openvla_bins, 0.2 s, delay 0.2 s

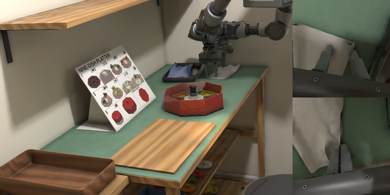R 428 -185 2559, 7 92 38, -90 -11 43, 2. L 349 -122 2427, 14 93 33, -89 -3 46, 37. Base. Camera 695, -10 -94 -31

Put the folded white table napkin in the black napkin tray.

128 128 128 128 128 128 0 129 128 127 128 128 129 77 128 128 128
